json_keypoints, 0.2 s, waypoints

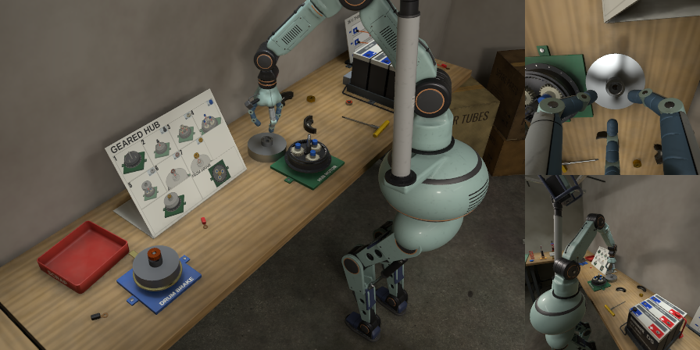R 412 252 120, -1 0 -100, 90 -44 -1, 52, tips 0 -34 146, 29 17 146, -30 17 146. Base. Camera -687 1299 1133, 57 -53 -63, -69 -73 -1
{"arm": {"points": [413.4, 252.1, 240.4, 379.7, 267.6, 120.8, 443.8, 235.8, 120.0], "thumb": [0.0, -33.6, 146.3], "index": [29.2, 16.9, 146.2], "middle": [-29.7, 17.0, 146.4]}, "base": [0.0, 0.0, 0.000]}

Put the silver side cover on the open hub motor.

{"arm": {"points": [416.3, 252.2, 230.4, 384.2, 268.1, 110.4, 448.1, 235.6, 110.4], "thumb": [0.0, -33.7, 146.3], "index": [28.8, 16.2, 146.6], "middle": [-29.8, 16.9, 146.3]}}
